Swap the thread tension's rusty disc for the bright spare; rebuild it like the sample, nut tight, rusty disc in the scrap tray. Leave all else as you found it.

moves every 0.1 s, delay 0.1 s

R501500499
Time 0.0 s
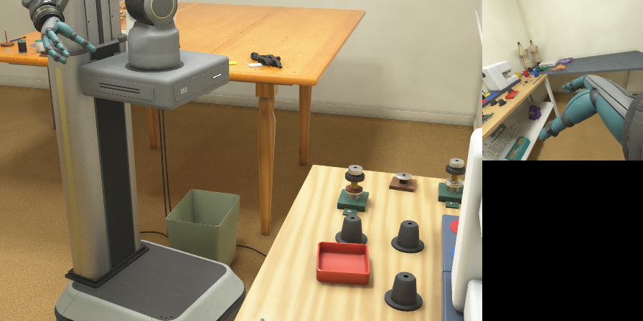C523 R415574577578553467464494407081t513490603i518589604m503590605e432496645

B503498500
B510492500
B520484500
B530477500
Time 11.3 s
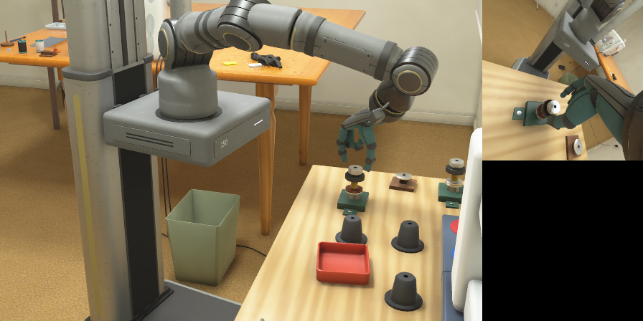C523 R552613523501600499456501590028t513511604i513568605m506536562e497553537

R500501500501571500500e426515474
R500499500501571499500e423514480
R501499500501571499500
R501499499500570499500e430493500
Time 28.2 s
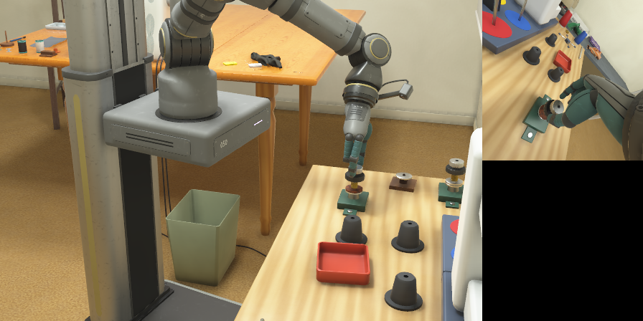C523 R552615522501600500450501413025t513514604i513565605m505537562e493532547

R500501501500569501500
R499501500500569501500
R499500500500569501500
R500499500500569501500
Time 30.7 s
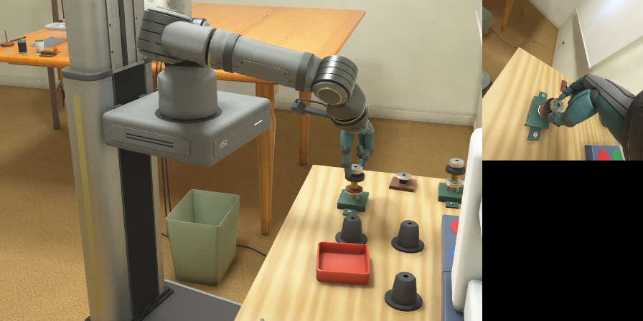C523 R552616523500600500565500576019t513517604i513561605m505537562e466556530

Rt500504500i500495500
Rt499504500i499495500
Rt499504500i499500500
Rt500504500
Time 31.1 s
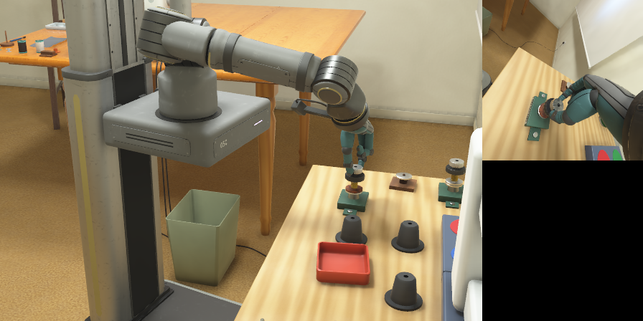C523 R552616523500600500565500576013t513522605i512559606m505537562e466556530

Rt500502499i501495499
R500500500t501507498i502488497m500500498
R500500500500499500500t501510497i502485496m500500497
R499500500500493500500t501511497
R499500500500484500500m500500497
R499500500500470500500t501512497i502485496
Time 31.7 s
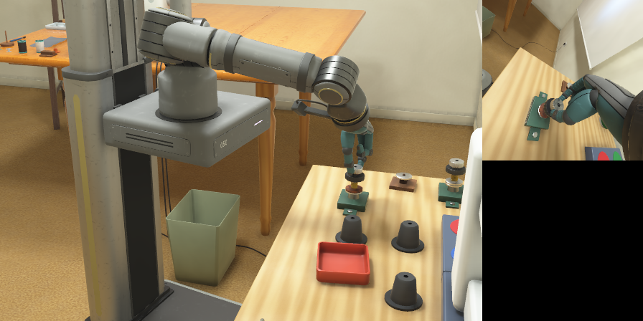C523 R552616523500600500562500578011t513523604i513556605m505537559e466556530

R500500500500458500500t501513496i503483495m500500497
R500500500500446500500t501511497i503486496
R500500500500438500500t500506499i501491498m500500498
R499500500500433501500t500504499m500500498
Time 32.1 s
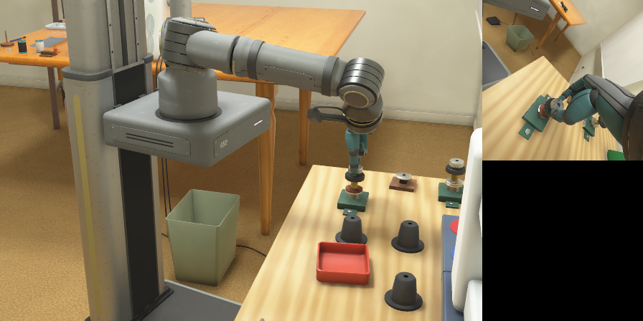C523 R552616523501600499521500598011t513523604i513557605m505537556e477560530

R499500500500431501500t500505499i501491498m500500498
R500500500500431501500t501507498i502490497m500500498
R500499500500430501500t501509498i502488497m500501498e543491523
R500499500500430501500t501511497i502487496e533480523
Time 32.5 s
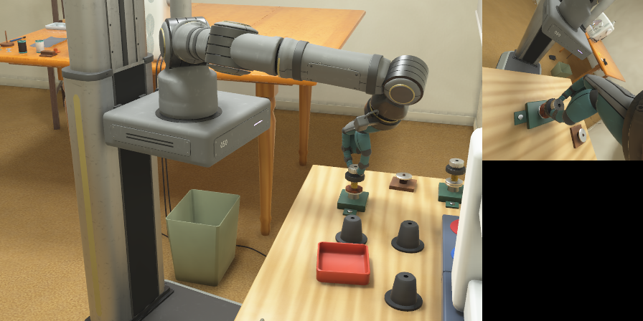C523 R552616523501600500449501586011t513523604i513556605m505537554e496563534

R500499500499430501500t500512497i502486496e524469522
R500499500500430501500t500507498i502491498e515460523
R500499499500430501500t499506499i501493499
R499499499500430501500
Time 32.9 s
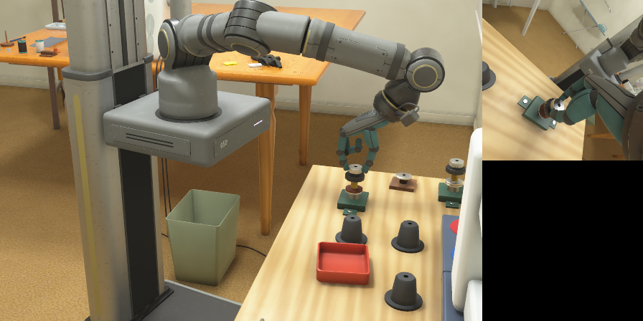C523 R552615523501600499402501517012t513523604i513556605m505538553e505552542

R499499499500430501500i501492498
R499499500500430500500t500506499
R500499500500430500500t501507499i502491498
R500499500500430500500t501510498i502491498
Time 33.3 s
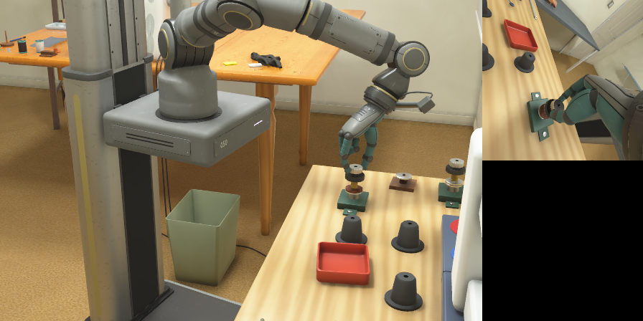C523 R552615523501600500412500453013t513522604i512556605m505538553e501543544

R500499500500430501500t501512497i502489497
R500499501500430501500t501513496i502488496
R500500501500430501500t502515496i502486496e453473505
R499500501500431500500t502517495i502485495
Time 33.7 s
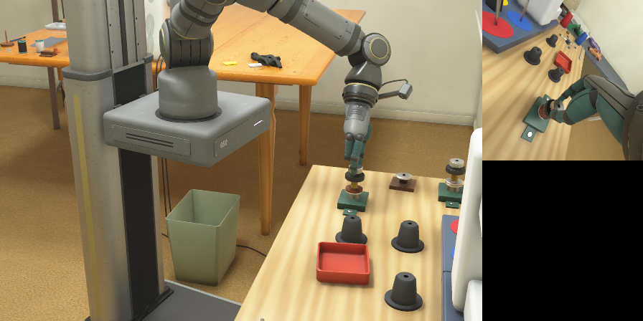C523 R552615523500600500478500402012t513522604i513555605m505538553e487530546

R499499501500431500500e447484504
R499499501500430500500
R499499501500431500500t500516495
R499499500499437499500
